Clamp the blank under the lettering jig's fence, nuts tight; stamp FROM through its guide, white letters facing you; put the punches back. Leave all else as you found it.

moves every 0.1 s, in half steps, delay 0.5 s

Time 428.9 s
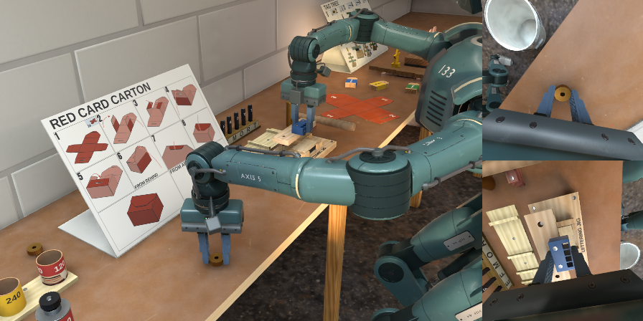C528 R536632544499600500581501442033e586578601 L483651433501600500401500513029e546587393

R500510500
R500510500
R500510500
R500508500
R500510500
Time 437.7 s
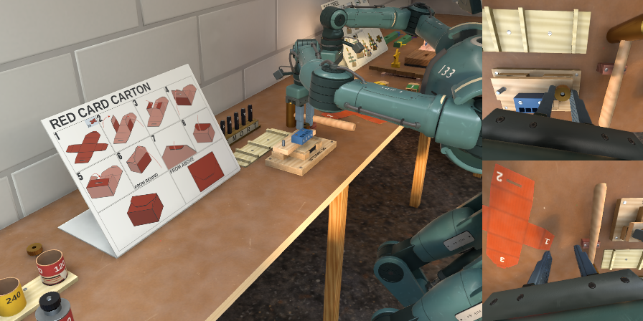C528 R564625601499600500460500408044e635580626 L541638560500600501581499559029e544584484

L501500497500610500500
L501500497500610500500e500502500
L501500497500610500500
L501500497500612500500
L501500497502612499500e499498498
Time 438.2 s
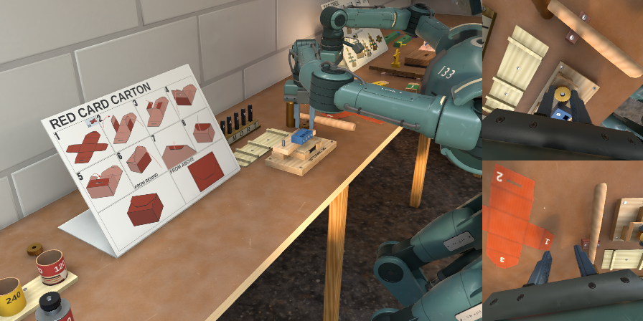C528 R565625601499600500460500408044e635581626 L541638560501600501593499463029e544584484

L501500497502610499500
L501500497502610499500
L501500497502612499500
L501500497502612499500e498502495
L501500497502612499500
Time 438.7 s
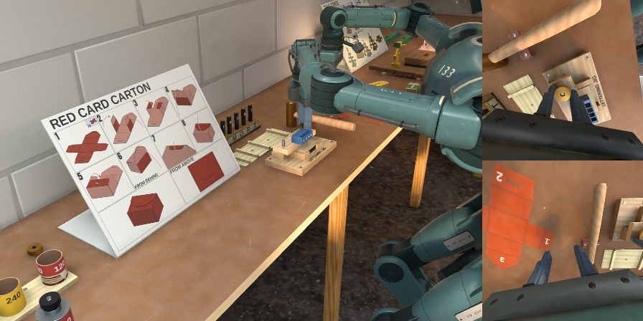C528 R564625601499600500460500408044e635580626 L541638560501600500518500402029e545586484

L501500497502604499500
L501500497502566499500
hold
hold
hold
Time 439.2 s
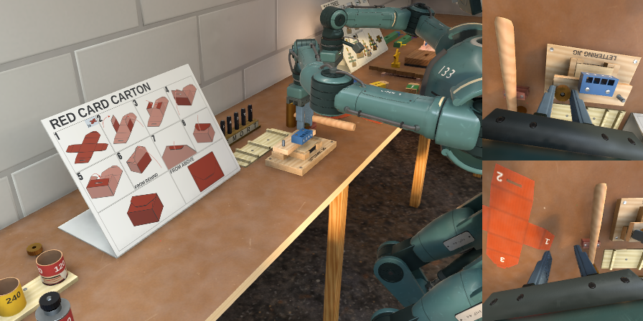C528 R564625601499600500460500408044e635580626 L541638560501600499427500432029e545586485

L501500497499490498510
L501498497499478498506e500492500
L501488497499468498500
L498480501500458500500
L498484501500430500500
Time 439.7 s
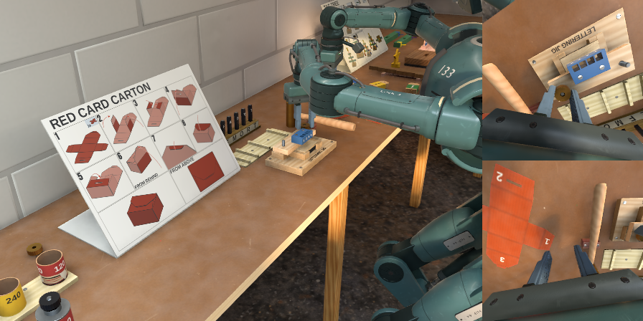C528 R564625601499600500460500408044e635580626 L541638560500600500403500475029e545586484

L500494500500404500500
L500500500499390498500e500494500
L500500500499386498500
L500500500498386501500
L502500499498386501500
